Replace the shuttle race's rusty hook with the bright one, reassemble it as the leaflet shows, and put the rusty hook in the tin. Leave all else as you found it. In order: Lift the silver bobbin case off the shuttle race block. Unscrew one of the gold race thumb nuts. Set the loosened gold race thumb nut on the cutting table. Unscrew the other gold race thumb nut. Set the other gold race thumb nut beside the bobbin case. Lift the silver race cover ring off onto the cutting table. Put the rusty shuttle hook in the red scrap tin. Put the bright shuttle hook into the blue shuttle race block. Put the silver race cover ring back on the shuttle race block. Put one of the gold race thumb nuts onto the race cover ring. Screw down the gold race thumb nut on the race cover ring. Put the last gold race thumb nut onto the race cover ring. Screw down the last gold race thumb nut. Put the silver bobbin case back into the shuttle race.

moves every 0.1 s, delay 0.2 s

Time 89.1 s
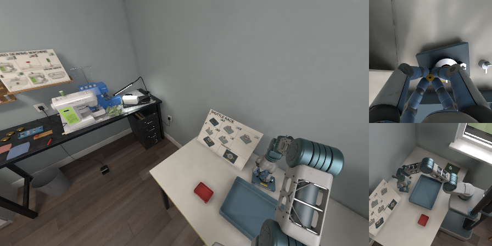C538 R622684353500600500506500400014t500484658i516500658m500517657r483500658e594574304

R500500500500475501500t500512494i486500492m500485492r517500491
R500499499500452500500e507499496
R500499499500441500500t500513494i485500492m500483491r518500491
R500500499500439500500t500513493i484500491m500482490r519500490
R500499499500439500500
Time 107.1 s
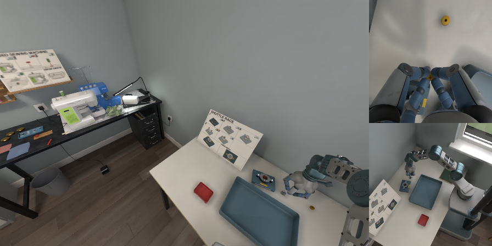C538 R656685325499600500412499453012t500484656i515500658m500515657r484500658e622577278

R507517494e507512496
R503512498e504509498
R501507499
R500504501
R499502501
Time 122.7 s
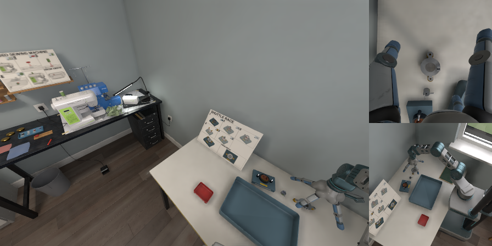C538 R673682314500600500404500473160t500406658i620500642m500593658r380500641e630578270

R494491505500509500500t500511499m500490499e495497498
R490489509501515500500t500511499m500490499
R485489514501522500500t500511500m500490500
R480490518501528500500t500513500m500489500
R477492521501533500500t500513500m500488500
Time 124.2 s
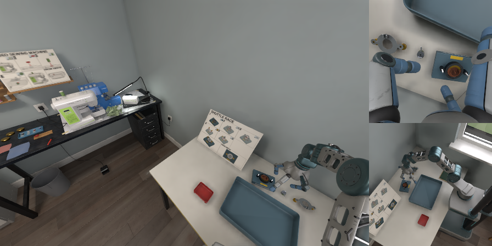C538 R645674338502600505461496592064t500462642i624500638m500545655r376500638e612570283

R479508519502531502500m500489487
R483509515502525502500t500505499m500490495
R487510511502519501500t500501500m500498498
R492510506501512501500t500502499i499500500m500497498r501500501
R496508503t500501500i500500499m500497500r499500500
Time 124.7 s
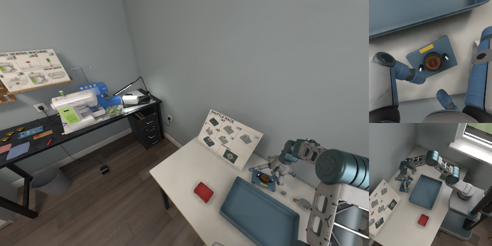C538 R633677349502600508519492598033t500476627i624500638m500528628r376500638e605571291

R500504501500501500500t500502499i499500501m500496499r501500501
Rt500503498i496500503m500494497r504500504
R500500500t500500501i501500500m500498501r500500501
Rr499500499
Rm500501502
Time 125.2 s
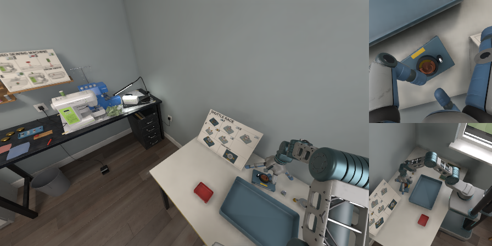C538 R631681351503600508530492595025t500479626i623500639m500523626r377500639e604572293

hold
hold
R500502500
R500504500500501500500
R500507500
R499510499
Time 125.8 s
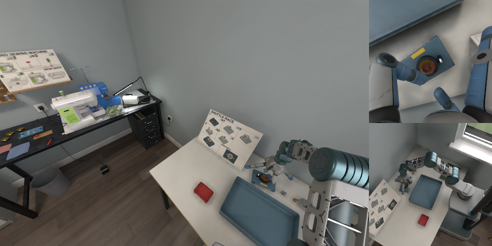C538 R631681351503600508530492595025t500478628i624500638m500522627r376500638e604573294

R499513500
R499516500501501500500
R500518500
R500518499
R500515500500500500500
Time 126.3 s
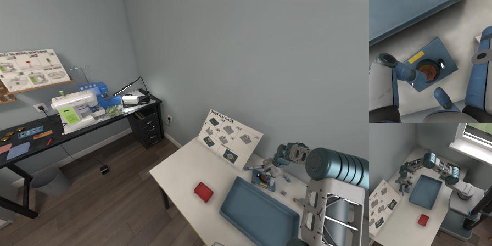C538 R631688351503600508532491594025t500478628i624500638m500522627r376500638e605575296

R500511500
R500508500
R500505500
hold
Rt500499501
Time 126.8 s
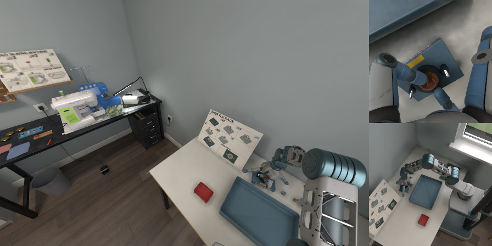C538 R631694351503600508532491594025t500479627i624500638m500522627r376500638e607579298

Rt500504501m500495500
hold
Rt500504501
Rt500504501m500496501
Rt500504501m500496501
Rt500499501m500498501
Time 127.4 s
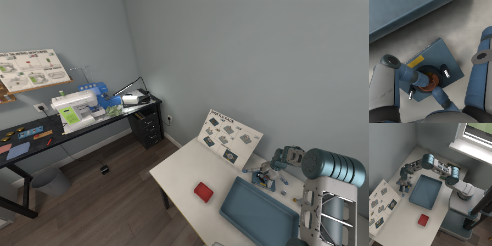C538 R631694351503600508532491594015t500484627i624500638m500517627r376500638e607579298

Rt500500499i499500501m500499499
Rt500502497i496500503m500498497r503500503
Rt500503497i493500506m500497497r507500506
Rt500503498r507500506
Ri493500505r507500506
Ri493500505r507500505
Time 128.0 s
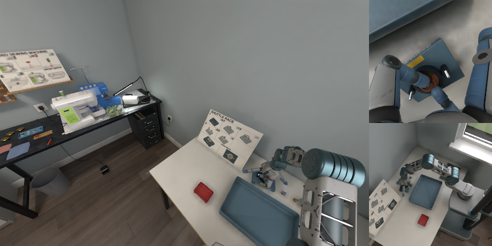C538 R631695351503600509532491594012t500485626i620500642m500516626r380500642e607579298

Ri493500505r507500505
Ri493500505r507500505
R500500500i493500505r507500505
R500499500i493500504r507500505
R500496500i493500504r504500503
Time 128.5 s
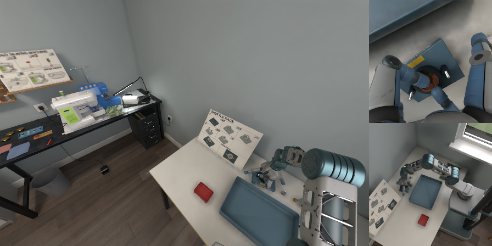C538 R631695351503600508532491594012t500485626i610500649m500516626r390500649e607579298

R500493500i493500504r500500499
R500490500i493500503r497500498
R500488500
R500484500
R500481500
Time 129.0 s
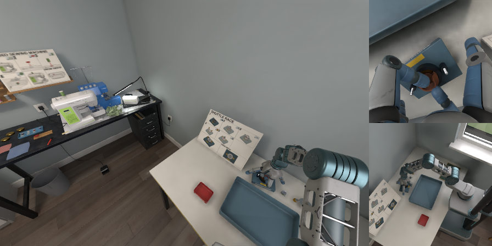C538 R631691351503600508532491594012t500485627i600500655m500516626r393500651e606578297

R499478500
R498476500
R489475498500498500500
R477475496499496500500
R464477494499495500500
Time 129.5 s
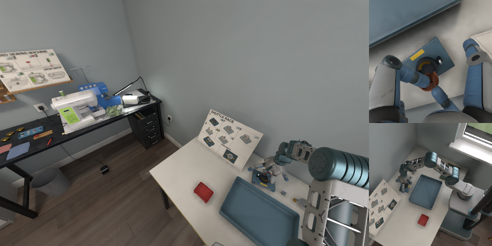C538 R630680351503600509532491594012t500485627i598500655m500516626r392500651e604572294

R455481493500494500500
R451486491500494500500e478483485
R449490491499493501500
R449493490499493501500
R447495491499493500500
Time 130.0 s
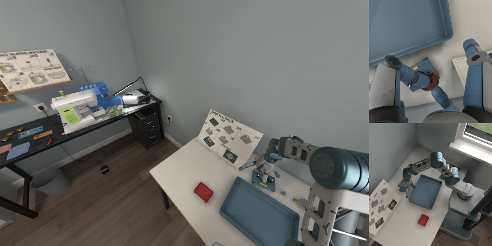C538 R609671347502600509522491597012t500485627i598500655m500516626r392500651e593563286

R447496491499493500500
R448498491500493501500
R448500491500493501500
R448501491499492500500
R447502491500492500500
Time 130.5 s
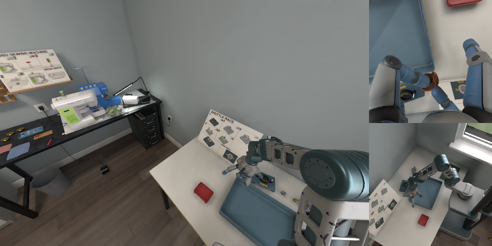C538 R581669342501600509509491599012t500485627i598500655m500516626r392500651e581557282

R448504491500493501500
R448506491500493501500
R448508491500493500500
R449511491499493500500
R451514491500493501500
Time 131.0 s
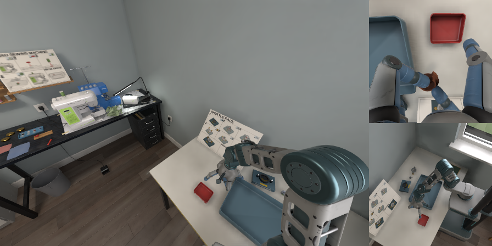C538 R553671337500600509496491600012t500485627i598500655m500516626r392500651e568555282

R457519492500494501500
R465523494500495500500
R477524497500497500500
R490524498
R498521499
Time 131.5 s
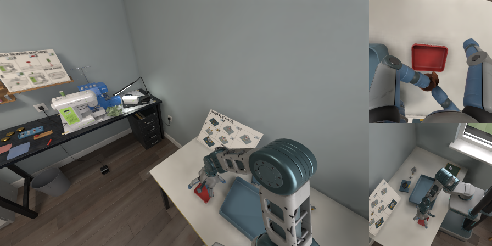C538 R531681333499600508485492599012t500485627i598500655m500516626r392500651e554558288

R500517500
R500512500
R500508500
R501504500
hold
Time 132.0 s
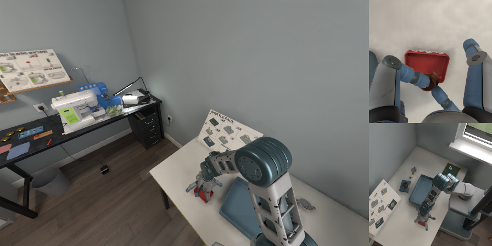C538 R529690333499600508485492599012t500485627i598500655m500516626r392500651e549563294

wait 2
R500500500i499500501
R499501499501499500500t500501500i501500500m500498499r498500499
R499503499i504500498r497500498
R499505498502500500500i508500496m500499499r495500496
R499507498t500501499i510500495m500499499r494500495
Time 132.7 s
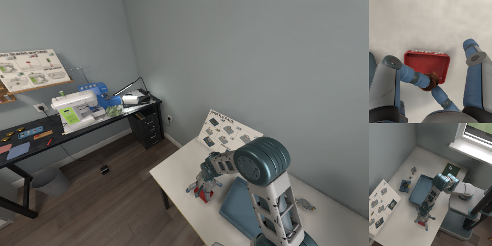C538 R529691333499600509485491598012t500485627i598500656m500516627r391500651e548564295

R499508498502500500500i511500494r494500495
R499510499t500500499i510500494r499500499
R500511499i508500495r499500499
R500511499i506500495m500499499r499500499
R500510500t500501500i505500496r497500498
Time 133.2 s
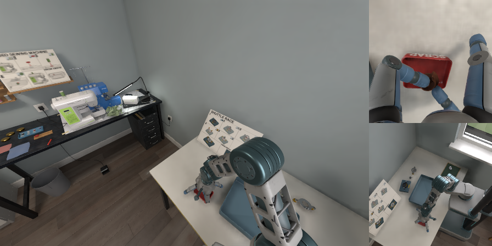C538 R529695332499599512484488598013t500485627i610500649m500517627r385500645e546566296

R500508500i505500496r497500498
R500506500i505500496r497500498
R500504500
R500503500r499500499
hold
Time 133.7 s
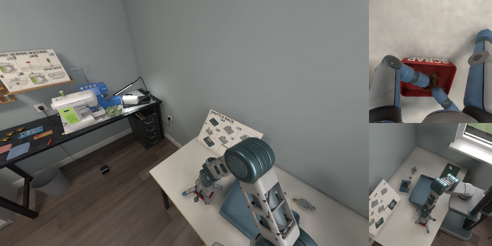C538 R529700332499599512484488598013t500484628i619500643m500517627r382500643e544569299

Ri501500499r499500499
hold
Rm500499500
hold
hold
Rt500499500m500500499
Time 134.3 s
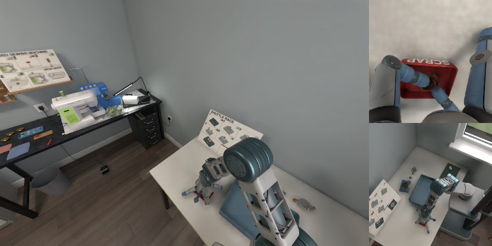C538 R529701332499599512484488598013t500484628i621500641m500517627r381500642e544570300

Rt500498500m500502499
Rt500497500m500503499
hold
Rt500498500i501500499r498500498
Ri502500498r497500497
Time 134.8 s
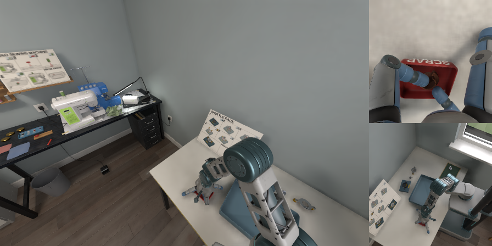C538 R529701332499599512484488598017t500483628i621500641m500518627r380500642e544570300

Rt500499500r497500497
Ri502500498r497500498
hold
hold
R500498500i501500499
R500495500499500500500
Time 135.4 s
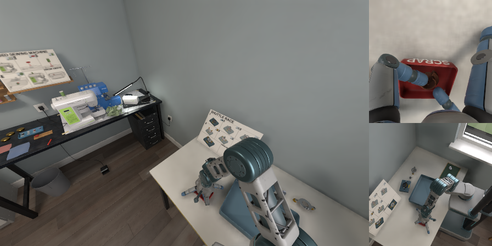C538 R529701332499599512484488598020t500480628i623500639m500520627r376500638e544570300

R500491500
R500486500498500499500
R500481500496500499500
R500477500495500500500
R500476501495500500500
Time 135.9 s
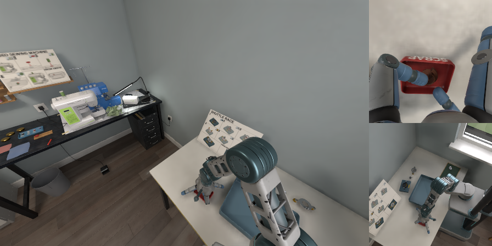C538 R529697332499599510484490598020t500480628i624500638m500520627r376500638e545567298

R501476501496500499500
R500480500496500499500
R500484500497500500500
R500489500498500500500
R500494500
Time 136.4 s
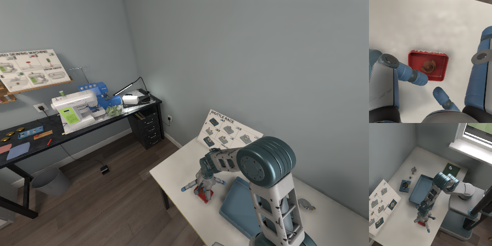C538 R529685332500600503484497599021t500480628i624500638m500520627r376500638e549562293

R499497500499500500500
hold
hold
hold
Rt500498504i499500501m500502505r501500501
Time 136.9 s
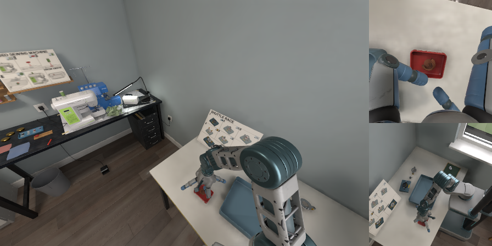C538 R529682332500600500484500599021t500480628i624500638m500520627r376500638e550561292

Rt500484519i492500507m500516520r508500507
Rt500461530i481500514m500544532r519500514
Rt500437526i473500517m500561527r526500517
Rt500444512i476500514m500555514r524500514
hold
Rt500485497m500520497r507500503
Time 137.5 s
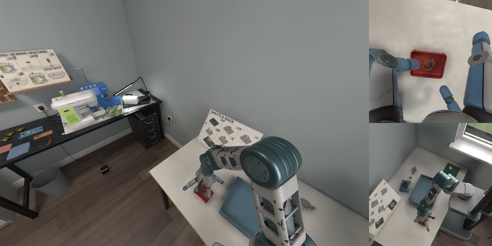C538 R529682332500600500484500599091t500444658i609500650m500554657r391500650e550561292

Ri497500501
Rr501500500
R501498500t500511500i487500500m500490499r512500500
R502495499500501500500i488500500r512500500
R505491495500502500500t500511499i489500499r511500499
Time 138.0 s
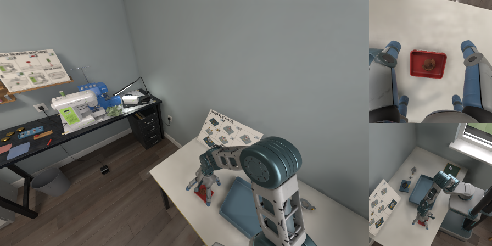C538 R529682332500600500484500599160t500407658i594500658m500592658r406500658e550561292

R510486489500504500500t500509499i490500499m500490499r510500499
R517484482500507500500t500510500i489500500m500489500r511500500
R525485475500510500500t500512500i488500500m500488500r512500500
R531488469499512500500t500512500i488500500m500488500r512500500
R534490465499513500500t500511500i488500500m500488500r511500500
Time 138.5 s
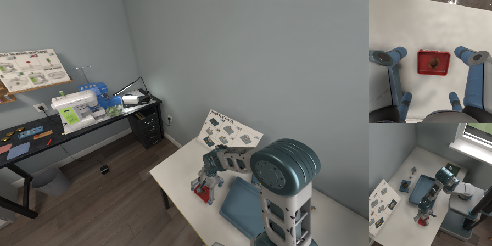C538 R533676328500600501490499600133t500424658i577500657m500576657r423500657e555557285

R535492464499514500500t500512500i488500500m500488500r512500500e532492464
R536494463499515499500t500512500i488500500m500488500r512500500e535495463
R537495462499515499500t500512500i488500500m500488500r512500500e535497462
R537496462500514500500t500512500i488500500m500488500r512500500e533497461
R536497463500514501500t500512500i488500500m500488500r512500500e530497461
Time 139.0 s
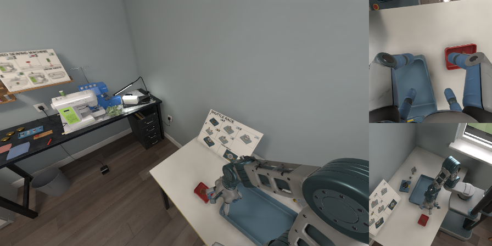C538 R550671310500600500515500599098t500443658i560500658m500559658r440500658e571551267

R536498463499515500500t500512500i488500500m500488500r512500500e527498460
R536499463499515500500t500513500i488500500m500488500r512500500e523500460
R536499463499515500500t500513500i488500500m500488500r513500500e519500458
R537500463499515500500t500512500i488500500m500488500r513500500
R537500463499514500500t500506500i488500500m500489500r512500500
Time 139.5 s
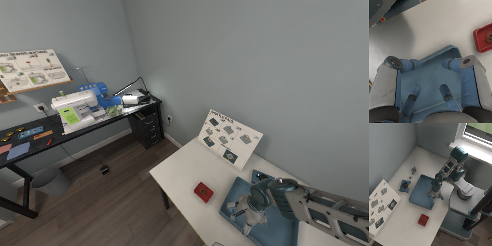C538 R570670290500600501541499591062t500461658i543500658m500542658r457500658e586550246

R536501463500514500500t500504500i494500500m500494500r506500500
R536502462500515500500m500498500
R537502462500515500500t500504498i495500498m500495498r505500498
R537503463499515500500t500500499i498500500m500498500r502500500
R537504463499515500500t500499500
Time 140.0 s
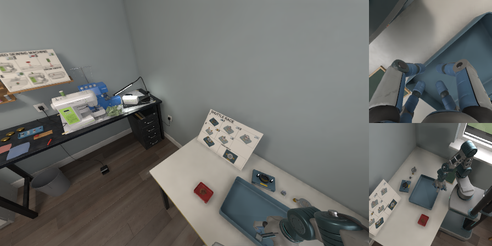C538 R589670271500600501564500577038t500472658i529500658m500529658r470500658e592550224

R536504463499515500500t500498501e492504475
R536504463500514499500e491505477
R535504462500515499500e494506481
R537506463500515499500e498506483
R537507463500515500500e505506487
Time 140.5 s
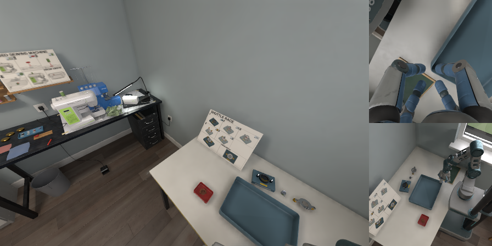C538 R608672251500600500582500558036t500472657i528500658m500528658r472500658e589551210

R536507462500515500500e510505489
R537508463500515499500e513505490
R536510463500514499500e517506491
R535511463500514499500
R535513466499514499500
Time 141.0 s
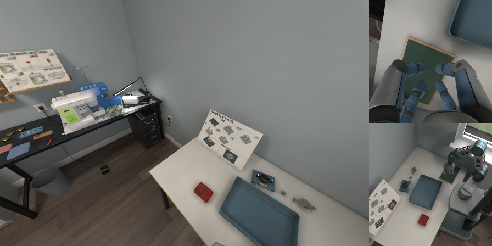C538 R627676232500600500594500533036t500472658i528500658m500528658r472500658e593554202

R532515468499513500500
R526516473500511500500
R520517479500508499500
R513515486500505499500
R507512494
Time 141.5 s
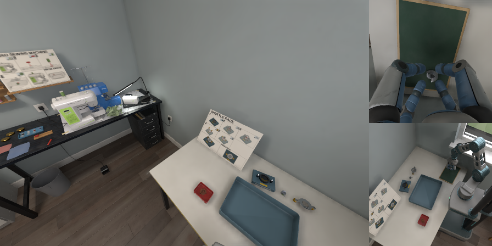C538 R644683214499600500599501510036t500472658i528500658m500528658r472500658e605560198

R502508498499501499500
hold
R499500500500500500500
hold
hold
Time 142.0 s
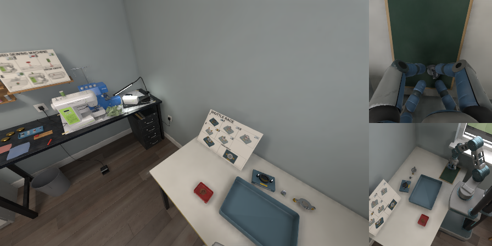C538 R648689210500600500600500505036t500472658i528500658m500528658r472500658e610563198

hold
R501501501
R502501502
R503503503
R504505503
R503508501
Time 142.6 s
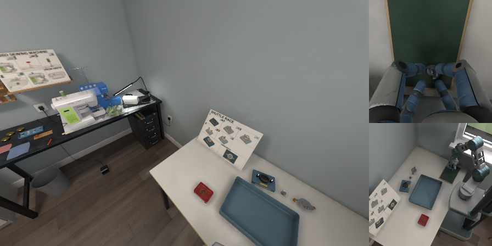C538 R648689211500600500600500505036t500472658i528500658m500528658r472500658e611563198

R501508500
R500506500
R500504500
hold
hold
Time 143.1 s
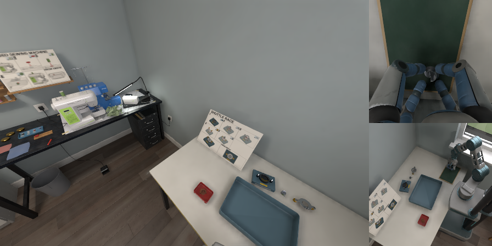C538 R649692211500600500600500505036t500472658i528500658m500528658r472500658e614565199

Rt500505500i495500500m500495500r506500500
hold
Rt500505500i495500500m500494500r506500500
Rt500500499i499500500m500499500r506500500
Rt500499500r506500500
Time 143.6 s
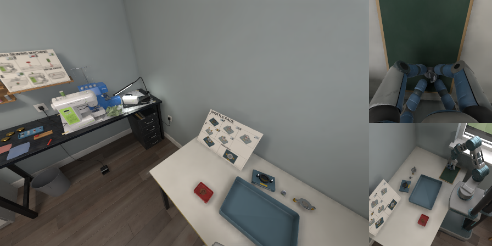C538 R650693211500600500600500505030t500476658i524500658m500525658r477500658e614566200

Rr506500500
Rr506500499
Rr506500500
Rr506500500
Rr505500500
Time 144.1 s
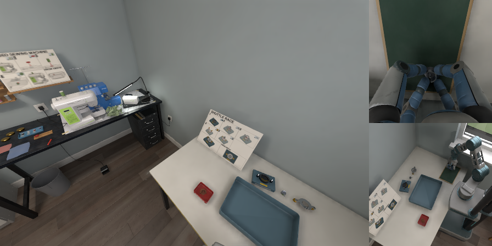C538 R650693211500600500600500505030t500475658i524500658m500524658r485500657e614566199

Rr506500500
Rr506500500
Rt500504499i494500498m500494498r505500497
Rt500507497i490500496m500490496r509500494
Rt500509496i486500494m500487494r512500492
Rt500507497
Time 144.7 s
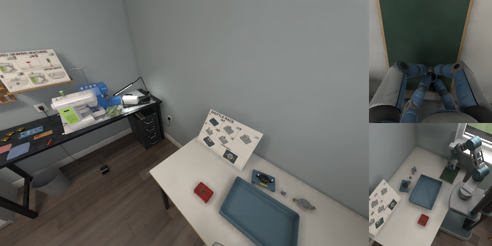C538 R650692211500600500600500505027t500476657i523500658m500522657r491500658e614566199

hold
hold
R500499500
R500497501
R499492503
R499487506
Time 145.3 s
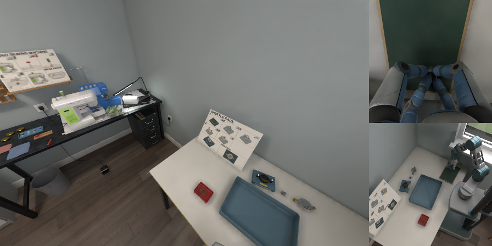C538 R649692211500600500600500505024t500478657i522500657m500521656r491500657e614566199

R498483514500501500500
R497481523
R495480535500502500500
R494481543500503500500
R494484548500503500500e492496519
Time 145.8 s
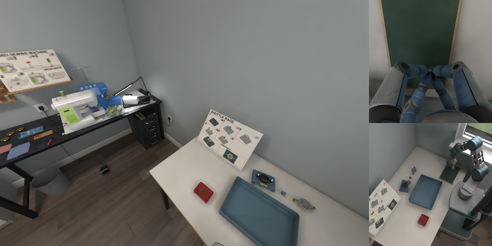C538 R649685217500600500600500505024t500478657i522500657m500521656r491500657e609562201

R494486551500502500500
R493488552500502500500
R493490553500503500500
R493491552501503501500
R493492552501503501500
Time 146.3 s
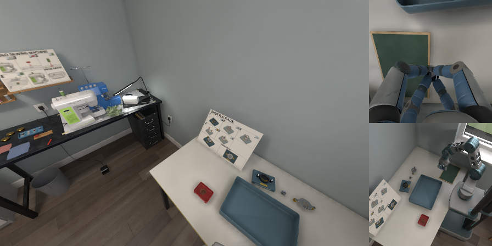C538 R645677242501600500600499500023t500478657i522500657m500521656r491500657e606559212

R493493552500503500500
R492494553500503500500
R492495553501503500500
R493496552501503500500e504510530
R493497553500502500500e503513531
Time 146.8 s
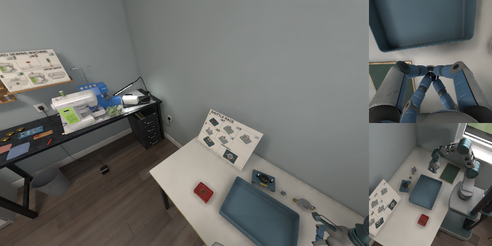C538 R641673270500600500600500494023t500478657i522500657m500521656r491500657e608560227

R492498553501502500500e504512534
R493499553501503500500
R493499553501503499500m499490496r511500494
R493500553501503499500
R493501553501503500500m499490496
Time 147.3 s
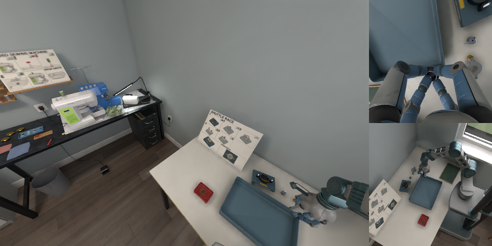C538 R637672298500600501599500489023t500478657i522500657m500521656r491500657e610566244

R493503552500503500500m499490496
R492505552500503500500m499490496
R492507552501503499500m499490495
R493509551501503499500m499490495e498524539
R494512545m498490495
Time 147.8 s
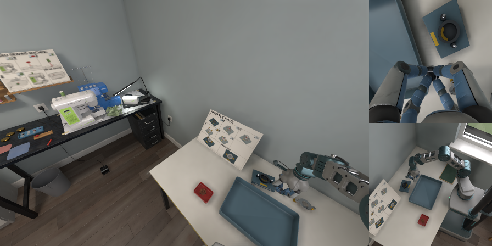C538 R633673325500600500599500483023t500478657i522500657m500521657r491500657e611574266

R495515537501502500500m498490496
R497516526m498490496
R498515515m498490496
R500511507m498490496
R500507502m498490495
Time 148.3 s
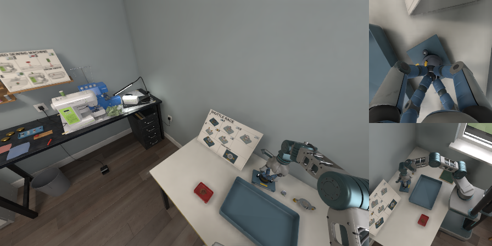C538 R631679347500600501598500479023t500478657i522500657m500521657r491500657e610585283

R500504500m498490495
Rm498490495
Rm498490496
Rm498490496
Rm498490496
